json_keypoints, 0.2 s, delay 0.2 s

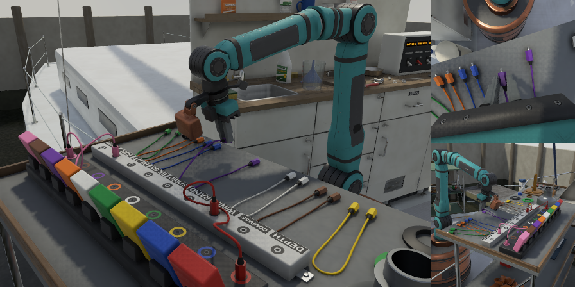R 520 -279 73, -25 11 -96, 38 92 1, 16. Camera 1389 131 436, -83 -42 -37, -46 89 0
{"arm": {"points": [550.1, -292.4, 188.0, 512.7, -295.7, 72.6, 526.8, -262.0, 72.8]}}

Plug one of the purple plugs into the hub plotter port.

{"arm": {"points": [539.3, -359.4, 219.9, 544.8, -371.6, 100.3, 552.2, -353.0, 100.4]}}
